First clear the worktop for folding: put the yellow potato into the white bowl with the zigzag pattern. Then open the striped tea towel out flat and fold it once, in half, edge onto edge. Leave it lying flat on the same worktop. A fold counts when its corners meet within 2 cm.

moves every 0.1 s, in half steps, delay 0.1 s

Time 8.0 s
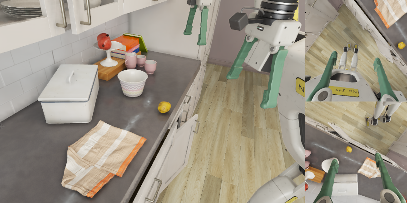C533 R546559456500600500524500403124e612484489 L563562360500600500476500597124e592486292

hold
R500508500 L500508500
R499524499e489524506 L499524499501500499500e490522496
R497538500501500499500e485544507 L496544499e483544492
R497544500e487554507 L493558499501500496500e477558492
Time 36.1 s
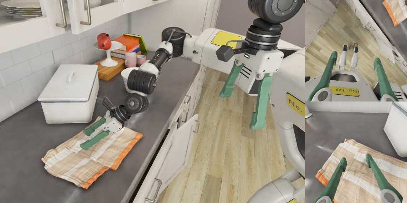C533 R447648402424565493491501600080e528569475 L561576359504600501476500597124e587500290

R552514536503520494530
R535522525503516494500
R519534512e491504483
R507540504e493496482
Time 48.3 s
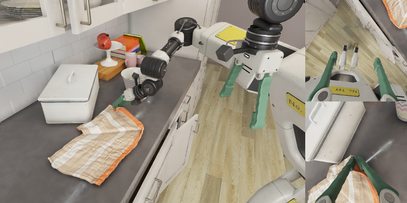C533 R465649466434567534572544554002e544561498 L561576359504600502476499597124e587500290

R552504558472546512500e517476514
R556502548472548515500e511474505
R563508538473548513500e504468496
R569508527473548513500e495466487
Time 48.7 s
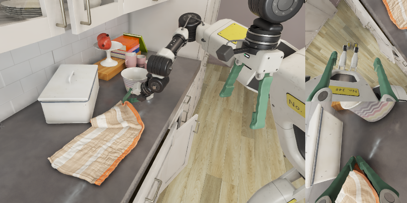C533 R477650477440569541579559516002e548556500 L561576359504600501476500597124e587500290

R571506521475548515500e490460479
R575508519475548515500e485456469
R577508515475548515500e485454466
R577510510476548516500e475454454
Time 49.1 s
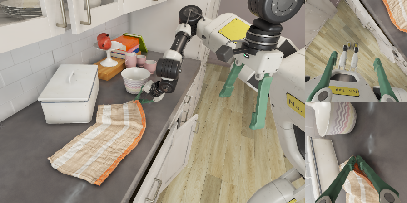C533 R493652481447571547570567477002e546548496 L561576359504600501476500597124e587500290

R574512504478548515500e466456440
R569512500481544515500e463456432
R565514496482540513500e464462430
R554512496483534512500e473478444
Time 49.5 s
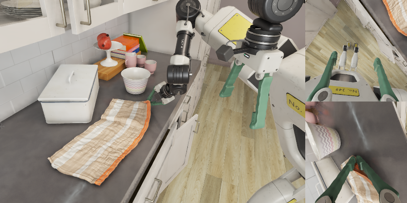C533 R508654482454573551550569447002e539539483 L561576359504600501476500597124e587500290

R542508499488528510500
R524506501493516504500
R508502500497506500500
hold
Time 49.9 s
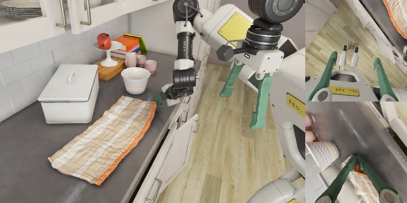C533 R514655482458574553539567437002e537538479 L561576359504600501476500597124e587500290

hold
R516504501493510493500e516482512
R531506502486520489500e529470522
R524502501488514492500e524476518
